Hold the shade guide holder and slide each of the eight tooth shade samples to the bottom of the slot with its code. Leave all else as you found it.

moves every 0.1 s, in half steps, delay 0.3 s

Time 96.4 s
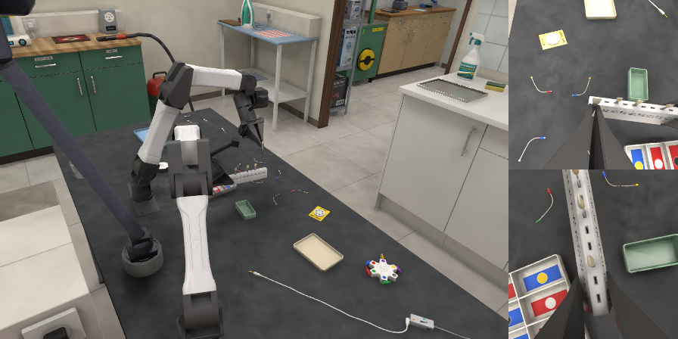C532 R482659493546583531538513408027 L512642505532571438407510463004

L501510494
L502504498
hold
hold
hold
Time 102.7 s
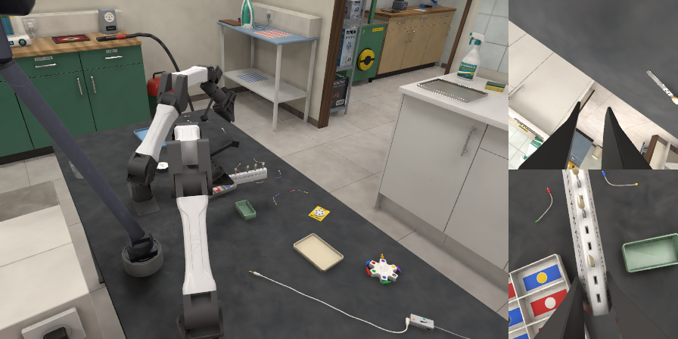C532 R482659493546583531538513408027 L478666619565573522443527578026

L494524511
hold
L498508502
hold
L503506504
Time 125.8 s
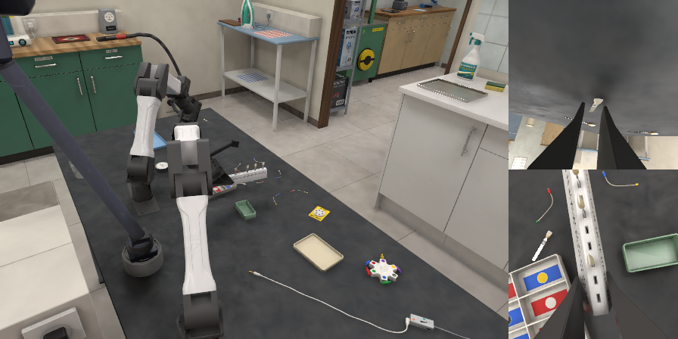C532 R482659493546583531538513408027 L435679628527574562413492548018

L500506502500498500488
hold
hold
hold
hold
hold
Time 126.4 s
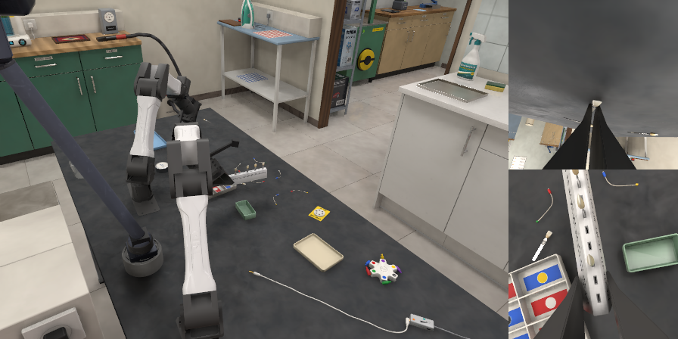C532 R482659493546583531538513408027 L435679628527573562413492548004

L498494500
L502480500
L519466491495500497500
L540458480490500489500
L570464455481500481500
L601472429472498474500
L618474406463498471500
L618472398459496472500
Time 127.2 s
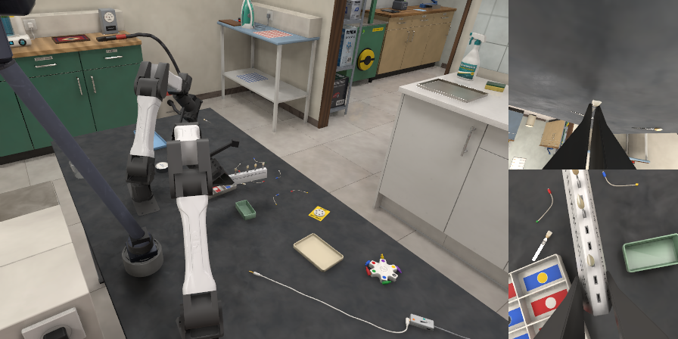C532 R482659493546583531538513408027 L440673626530575559412497548004

L611474391458496474500
L607478385454494476500
L604476380453494481500
L599474374451494483500
L592466367450492487500
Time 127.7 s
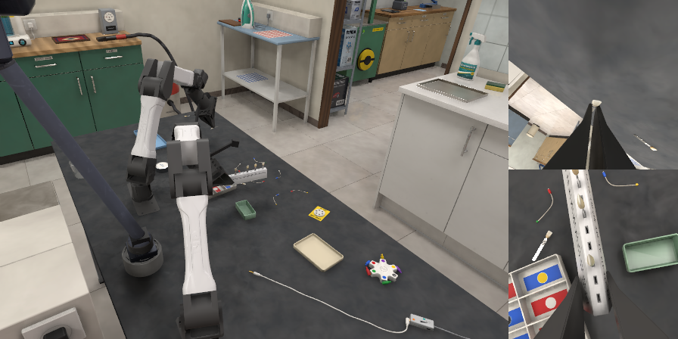C532 R482659493546583531538513408027 L465668604545581537414529542004

L581462365450490489500
L571460360449490495500
L564458355445490498500
L557456352444488502500
L553454351442488506500
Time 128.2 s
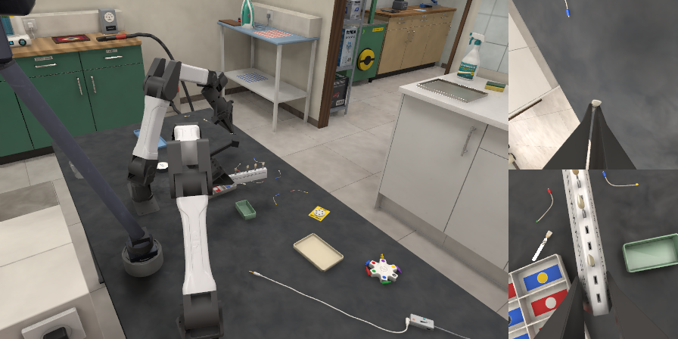C532 R482659493546583531538513408027 L485662578553584510416550523004

L547450348443488512500
L540448345442488517500
L534450345443486523500
L528454348441486527500
L513458353442486533500
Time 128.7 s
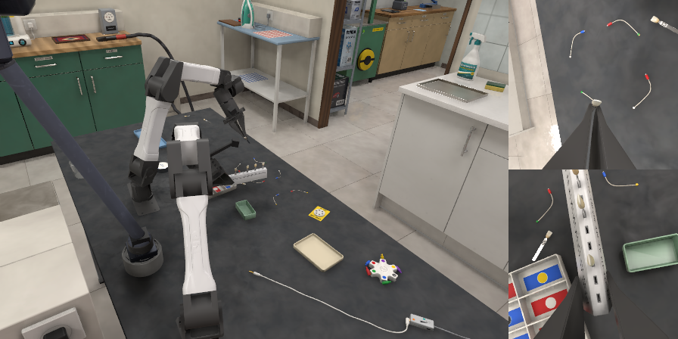C532 R482659493546583531538513408027 L499652544551583478414551492004

L499462357445486536500
L493478382458488532500
L493498410471492524500
L494514446484496514500
L496522472
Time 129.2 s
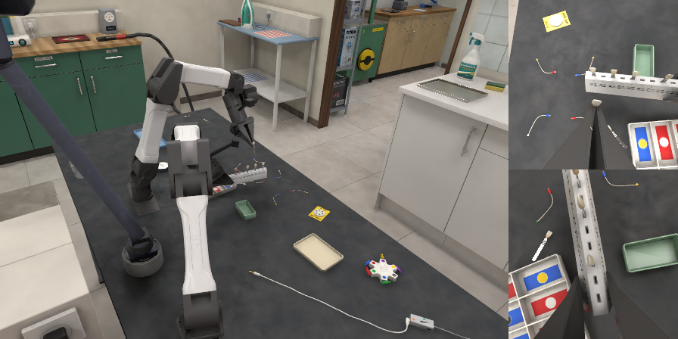C532 R482659493546583531538513408027 L504642507536574444409517463004

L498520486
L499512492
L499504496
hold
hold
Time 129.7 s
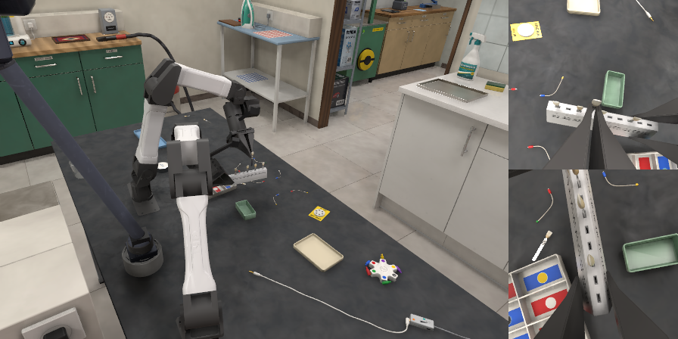C532 R482659493546583531538513408027 L503646497531572438409505460004

hold
L502500500493500495500
L500502502487500492500
L500504500482500490500
L500504498483500492500
L502506498
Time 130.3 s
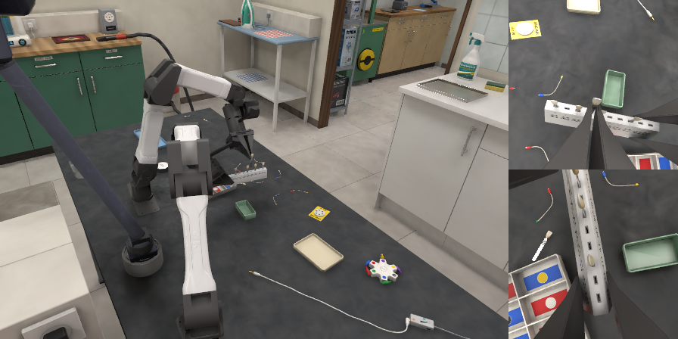C532 R482659493546583531538513408027 L503646497532570437409506460004

L502508498
hold
L500504500
hold
hold
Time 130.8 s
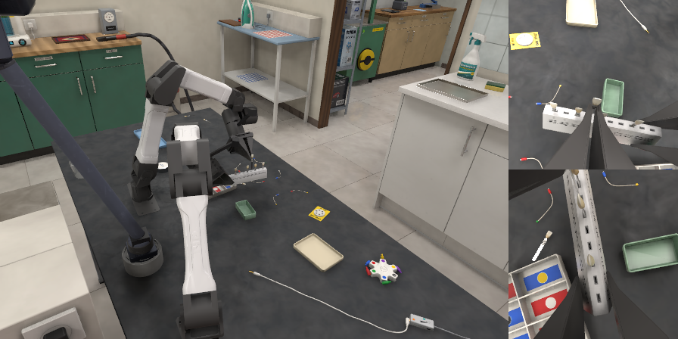C532 R482659493546583531538513408027 L503648497535563431409505459004

L501500496498502498500
L503500493
L503502493
L501504496498500498500
L500506498
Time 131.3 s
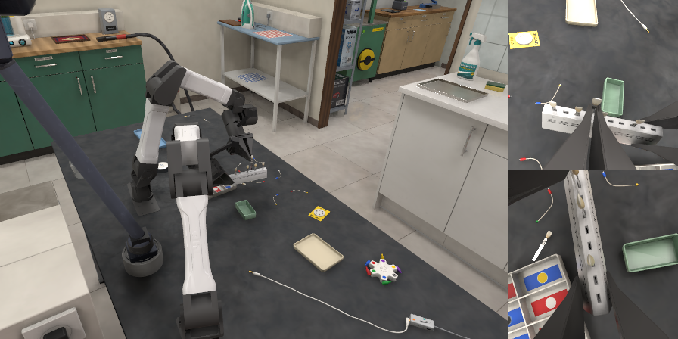C532 R482659493546583531538513408027 L503648496534563430409505459004

L500508498
L500510500
L501510504
hold
hold
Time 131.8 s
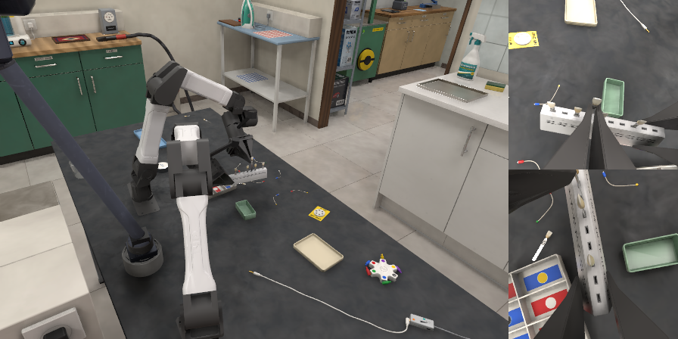C532 R482659493546583531538513408027 L503650496535563430409505459004

hold
L500496500
L500484500
L501476504
L499476506
L497492507
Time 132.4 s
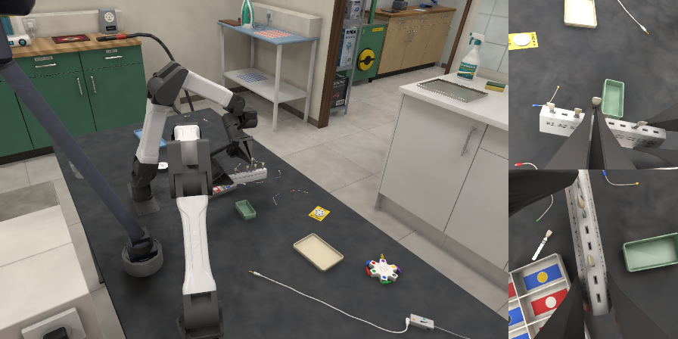C532 R482659493546583531538513408027 L503649496535561429409505459004

L499506504
L498512502
L498512502502500500500
hold
hold
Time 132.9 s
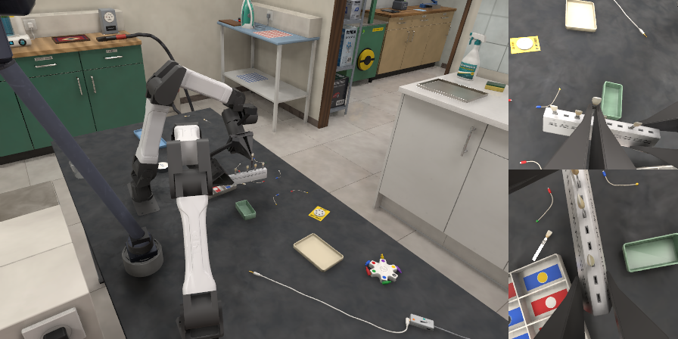C532 R482659493546583531538513408027 L503647497535562430409505459004

hold
L500506500496500499500
L498508500489500496500
L500508498
L500508498
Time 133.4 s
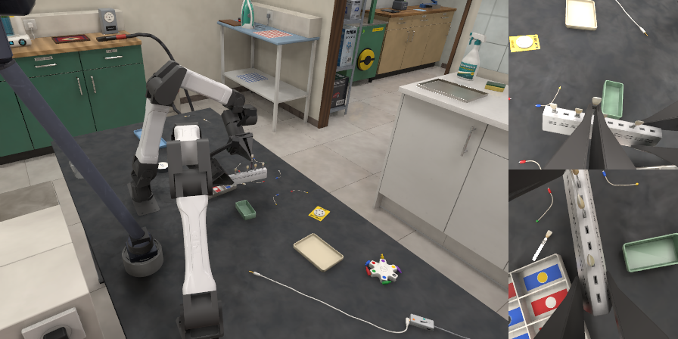C532 R482659493546583531538513408027 L503648497535561429409505459004

L500508500
L500508500
L502510498
L502510498
L500508500
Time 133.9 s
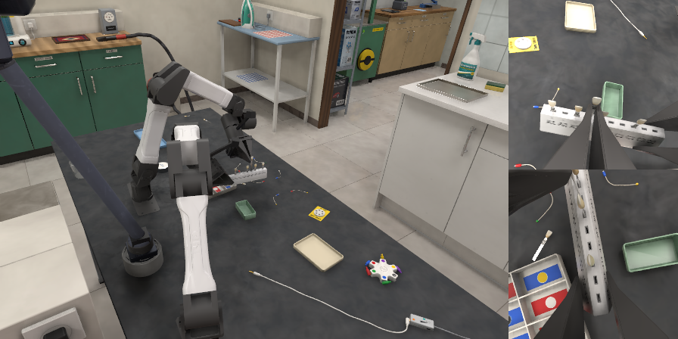C532 R482659493546583531538513408027 L503650497536558427409505459004

hold
hold
hold
L502504500498500498500
L500508498
L500512498498502498500
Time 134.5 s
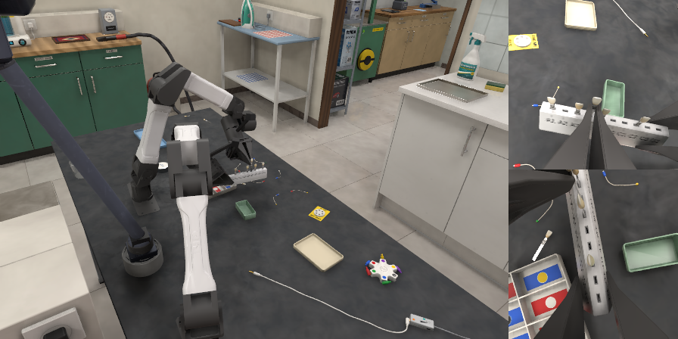C532 R482659493546583531538513408027 L503651496536558427409505459004

L500514500
L502512500498500498500
hold
hold
hold
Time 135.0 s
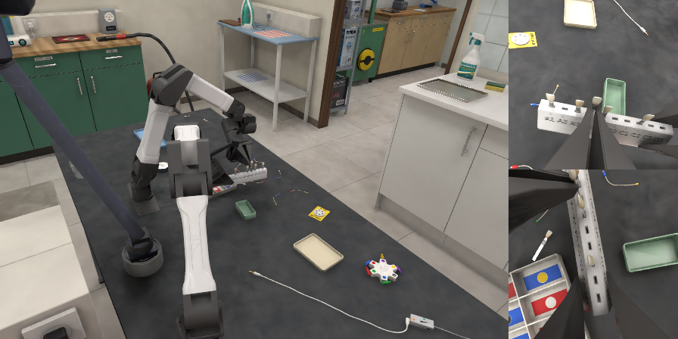C532 R482659493546583531538513408027 L503654496536557426409505459004

L500504500
L500508500498500500500
L500514502
L500516502500500500500
hold
L500506502
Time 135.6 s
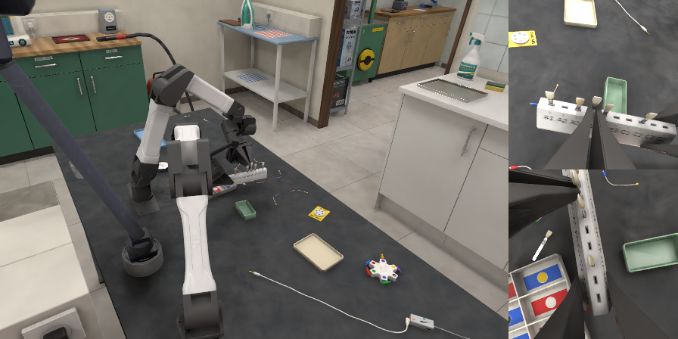C532 R482659493546583531538513408027 L503655496536557426409505459004

hold
hold
L500500502500500500506
L500496502
L500496502500500498500
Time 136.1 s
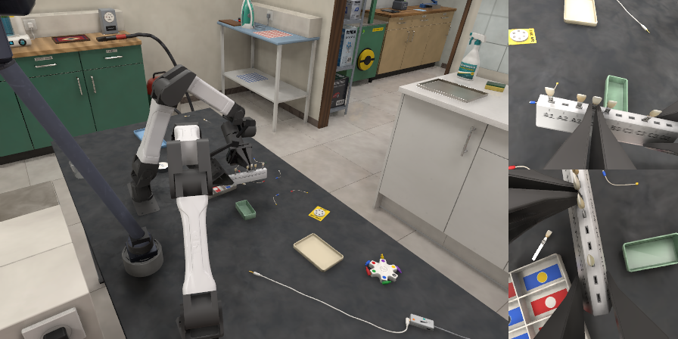C532 R482659493546583531538513408027 L502657496536557426409505459004

L499496504
L494490511500500500500
L489484522502500502500
L487480532
R507492503 L481480539504504499508
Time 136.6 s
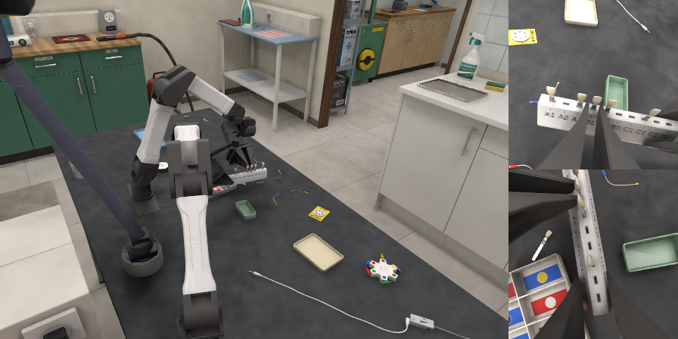C532 R482659493546583531538513408027 L502655497536556426409505459010

R511490492504500497500 L474482540511512492500
R519488479 L465486535522522485500
R529486461502500498500 L464494519532534473500
R539486446 L466504505538542468500
R544490427 L469514496541548464500
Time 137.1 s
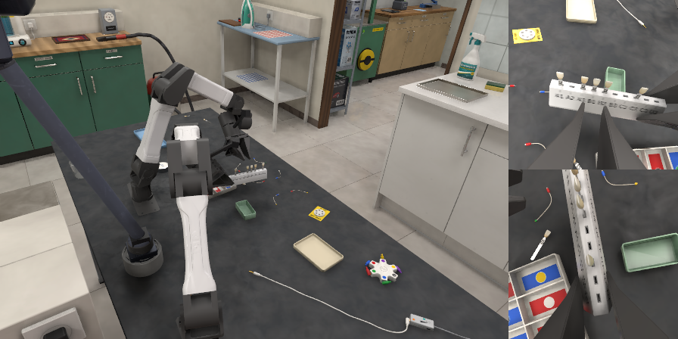C532 R483659491546583531538513408027 L497651505534560428407511465018

R546494416 L471520496541548466500
R541502421 L475524498541548466500
R531506435 L478524501540548468500
R523506452 L482524505540550468500
R517502463 L485524506540550468500
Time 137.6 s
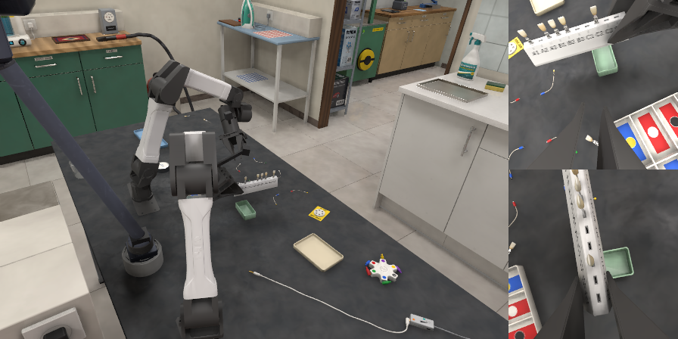C532 R491658476547583531538513408027 L491653505528572436408539503018

R509500480 L489526510540550468500
R505498491 L492524511540550468500
L496524515540552470500
R500496502 L499522518540552470500
L501518520540552472500
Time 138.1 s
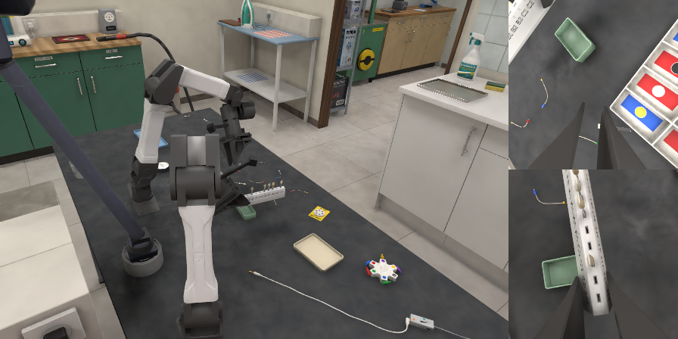C532 R496660466547583531538513408027 L487659507525584452434552554018

L505516521543552474500
L510512525541552474500
L514510526541552476500
L518506526543552476500
L522506525543552478500
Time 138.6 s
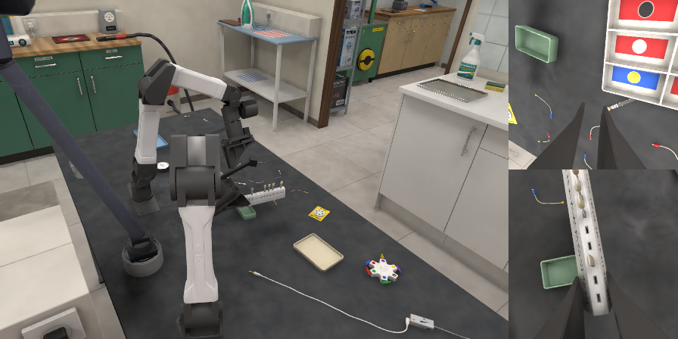C532 R496660466547583531538513408027 L488664511528591469475538589018

L526504523543552478500
L529506520543550480500
L528512510536540483500
L528522500527530488500
L521526491
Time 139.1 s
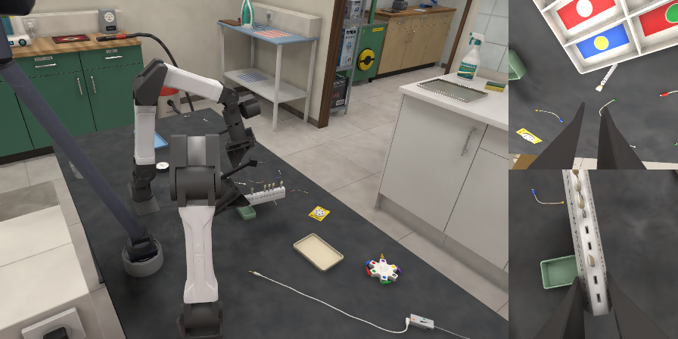C532 R496660466547583531538513408027 L492665516535593487519506598018

L513526490
L507520491
hold
hold
hold
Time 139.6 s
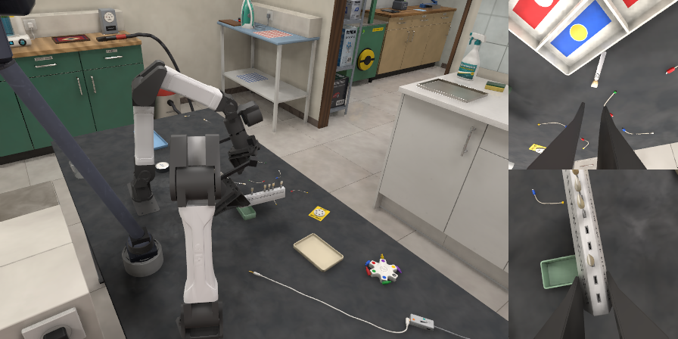C532 R496660466547583531538513408027 L496670515539592493532494595018

L499532506500498500500
L497558510
L497558508
L499540506
L498524502
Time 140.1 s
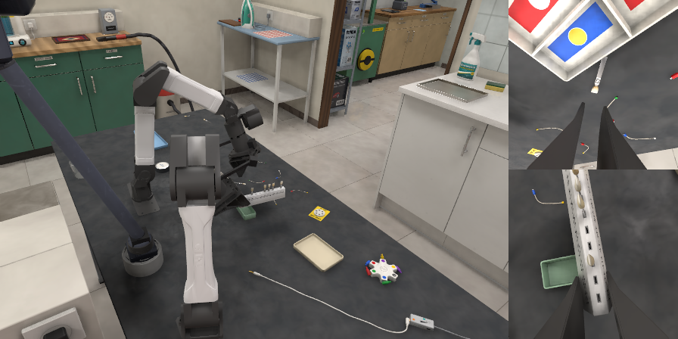C532 R496660466547583531538513408027 L496675515539592493531494595018

L500516500
L500510500
hold
hold
L502506500500500500488
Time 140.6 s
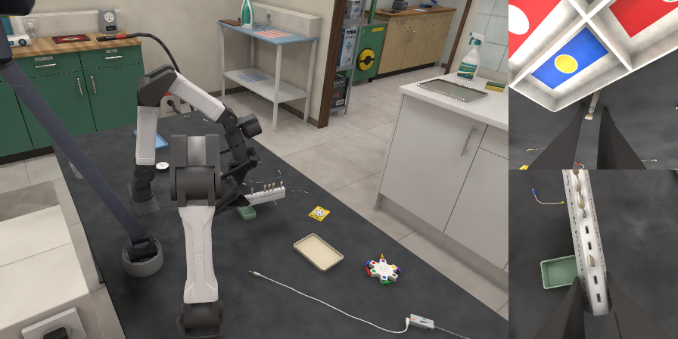C532 R496660466547583531538513408027 L496681516539592493531494595018

hold
hold
L500506502502500500497
hold
hold
L498506502500500502509
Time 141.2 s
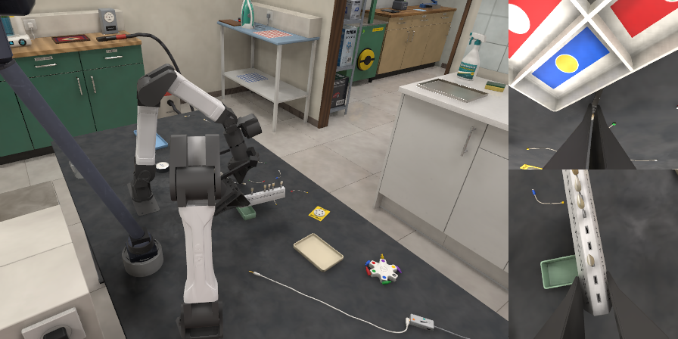C532 R496660466547583531538513408027 L496681516539592493531494595004

hold
L498506500500500502508
hold
hold
L500494502
L500482502502500500500
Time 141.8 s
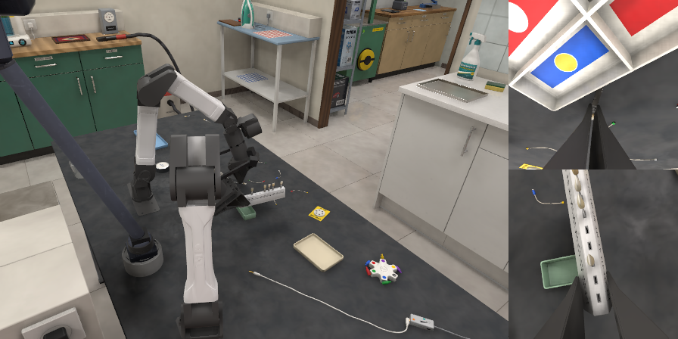C532 R496660466547583531538513408027 L496681516539592493531494595004

L503470508502504500500
L503462518500506502500
L503466550503514506500
L503472587505522509500
L496482610506528511500
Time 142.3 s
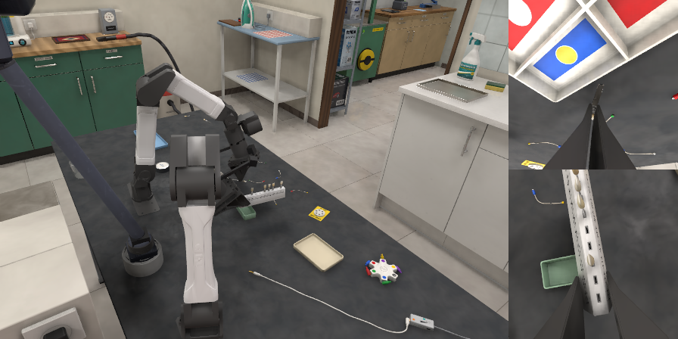C532 R496660466547583531538513408027 L497676517539592493532494594004

R499496506 L491490621504532512500
R494494517502500498500 L482498624501532510500
R487492532 L474504625499530506500
R481492547 L464508629497530505500
R473492563 L456514630494532501500
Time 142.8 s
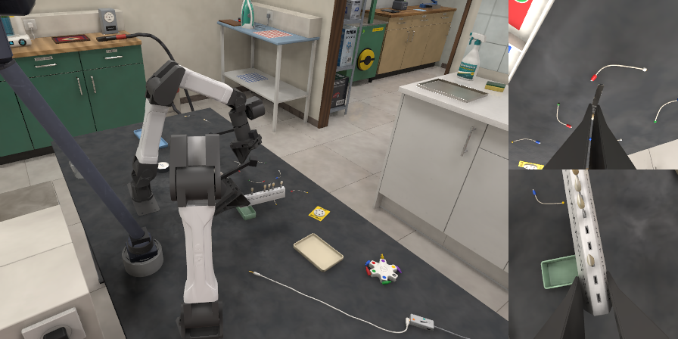C532 R495659467547583531538513408027 L496672542530595489552493585004

R465492578 L449520625494530499500
R460492587 L446524613493528497500
R461496580 L452528588493522497500
R465500566 L463530562495516497500
R472504546 L479528533495510497500
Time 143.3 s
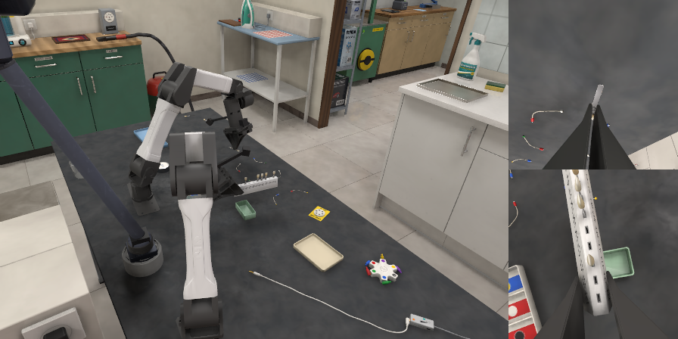C532 R488658483546583532538514409027 L486675571526595481571495571004

R478504531502502498500 L492524513
R488502516 L498518502
L500512500
R502498502
hold
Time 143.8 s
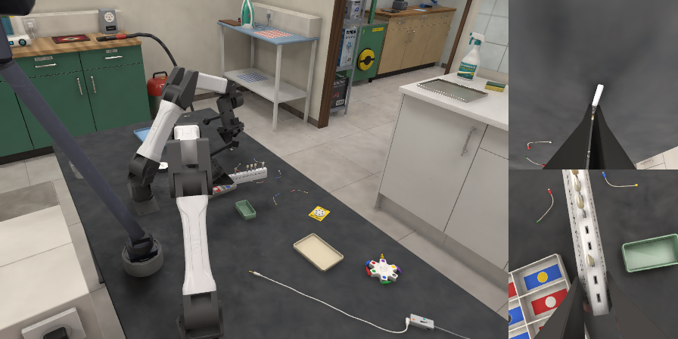C532 R481659493546583532538514409027 L481681580526594477576495565004

hold
hold
L502504500500500498514
hold
L505506503502502498500
hold
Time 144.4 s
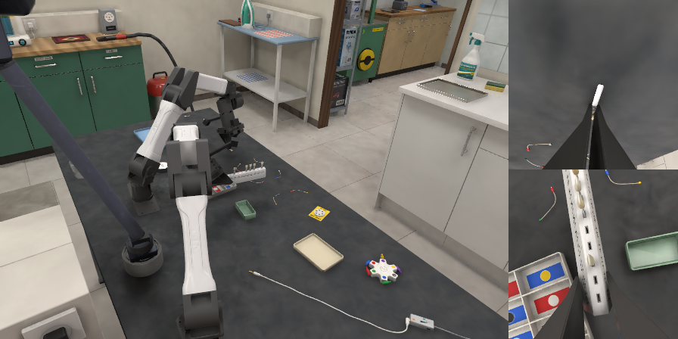C532 R481659494546583532538514409027 L481681579526594476575496565009

L505496503
L507484503
L503474504502494502500
L496472499501482508500
L485476494500466516500
L477482493499450522500
L475484492500440524500
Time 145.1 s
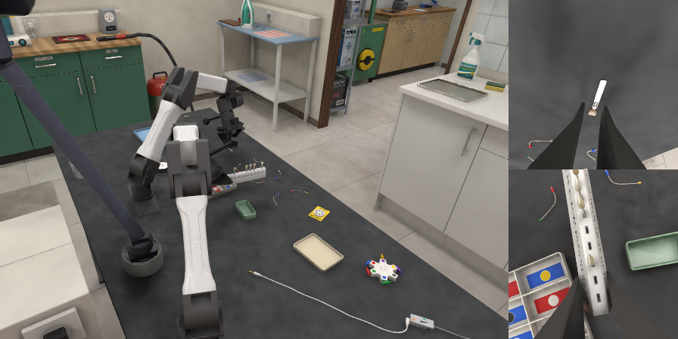C532 R481659494546583532538514409027 L481679579525594477574497567018

L476486487500436526500
L478486487501434524500
L480486489503432522500
L480488489505432521500
L484490486505432520500
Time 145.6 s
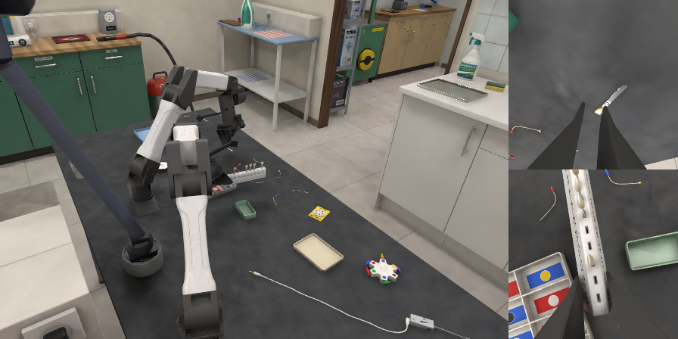C532 R481659494546583532538514409027 L476675577516598485540508592018

L488490486507432517500
L490490485509432517500
L494492487511432517500
L498492488512432514500
L503492490516432512500
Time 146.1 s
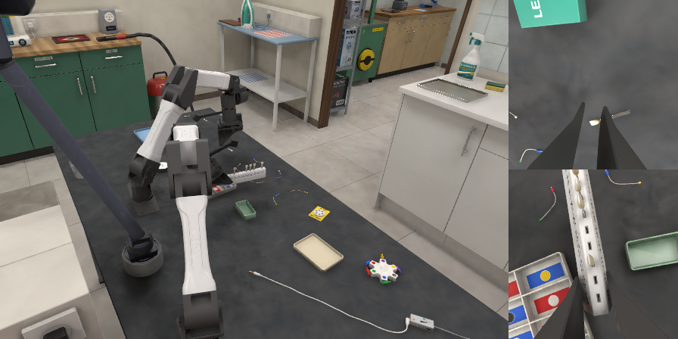C532 R481659494546583532538514409027 L472674574507600493490507599018

L505494493516432510500
L505496493517432508500
L505496493517434508500
L507498495519432507500
L514498502523434503500
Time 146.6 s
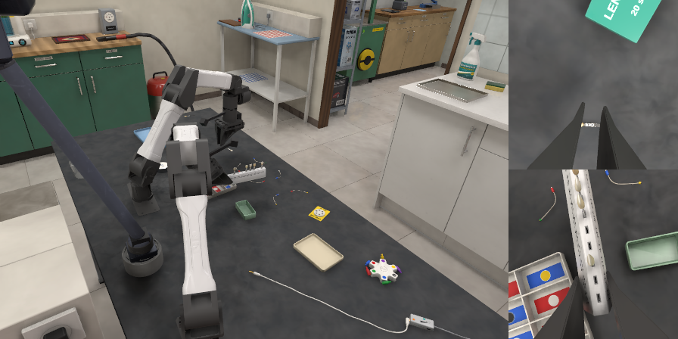C532 R481659494546583532538514409027 L472672571495600504435494576018

L517496504525432502500
L515496504524434500500
L515496506524434500500
L516498512526436496500
L517498518528436496500
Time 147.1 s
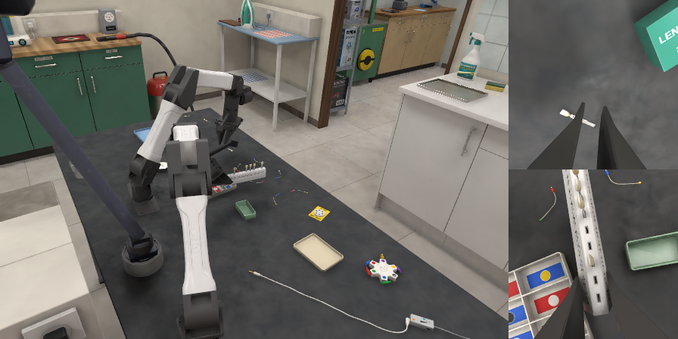C532 R481659494546583532538514409027 L474672570486598515406482530018

L515496518530436496500
L513494520529436494500
L514494524533436491500
L512496525531442489500
L509494521527452492500
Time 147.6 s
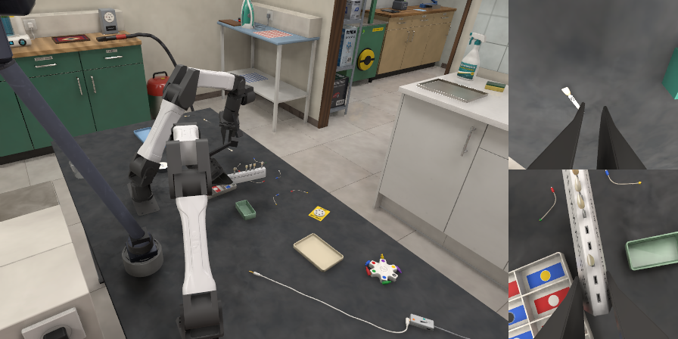C532 R481659494546583532538514409027 L478672573477594526405483475018

L507496517519464493500
L506496511514474496500
L503498508510484497500
L501500504506492499500
L500500502
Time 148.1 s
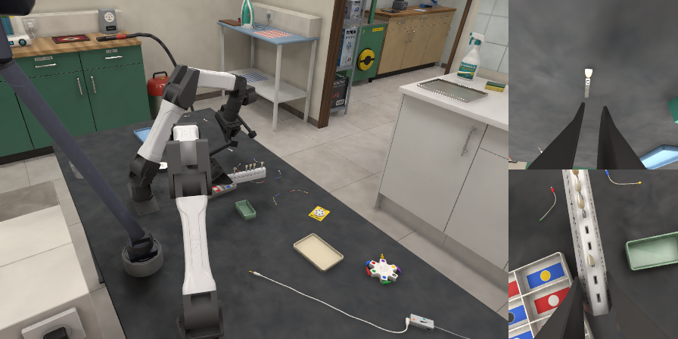C532 R481659494546583532538514409027 L480671577471590533420497440018

hold
hold
L500510502509498507500
L500522502516496514500
L501536504523496521500
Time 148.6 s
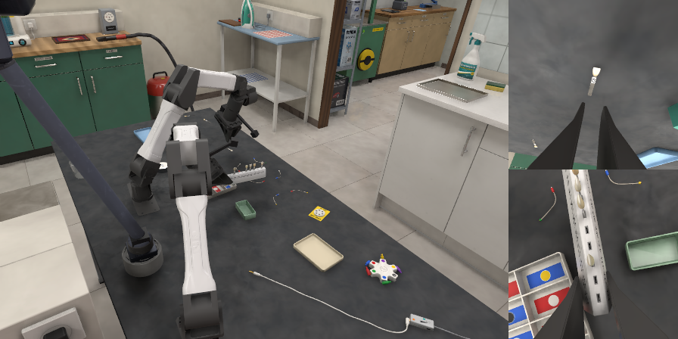C532 R481659494546583532538514409027 L480671578470589535424500435018

L499542504526498523500
L501536504521500517500
L501528504514500512500
L502520502
L500516502
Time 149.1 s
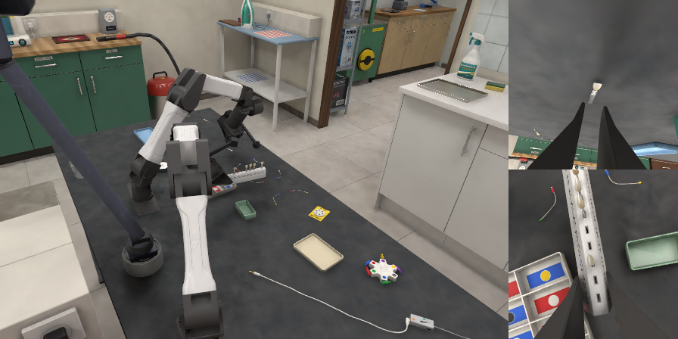C532 R481659494546583532538514409027 L480678579458578547425500434018

L498510502
hold
hold
L500508502502498498488
hold
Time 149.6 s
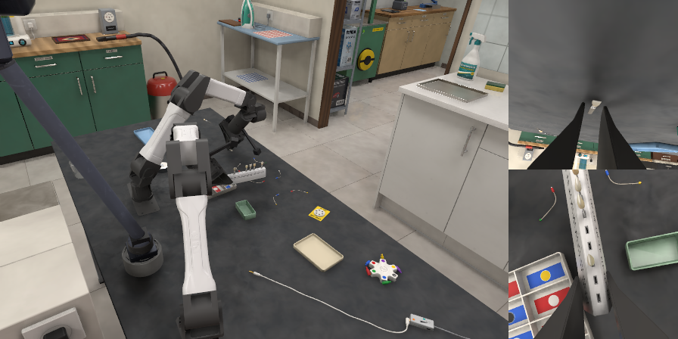C532 R481659494546583532538514409027 L480680579456575549425499434018

L500508500
L502508498498500500500
hold
hold
hold
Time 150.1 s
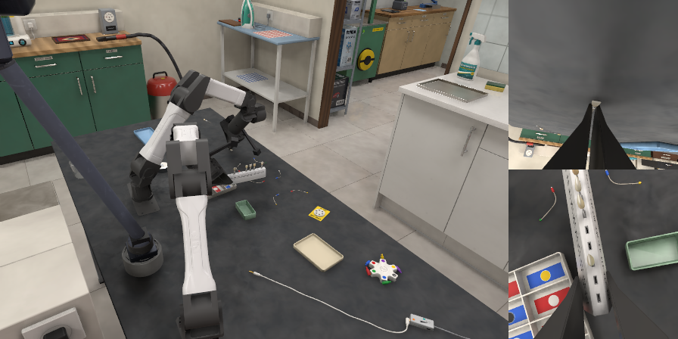C532 R481659494546583532538514409027 L480680579456574551425500434004

L501506496498498498509
hold
L501508496496500499500
hold
L499504496
L496496499
L494498501
L496504501496500501500
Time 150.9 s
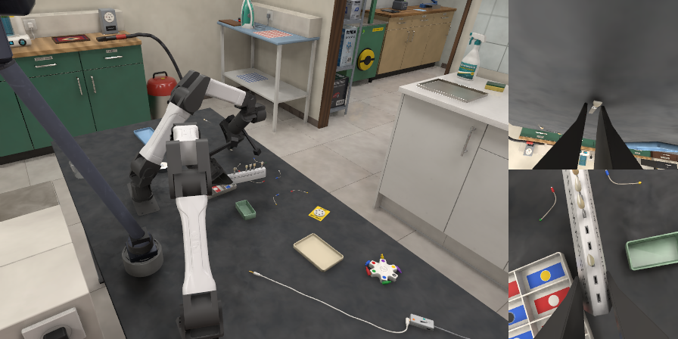C532 R481659494546583532538514409027 L480680580455574551425501433013

L500508498
hold
L500506498
hold
hold
L500506498498500500493
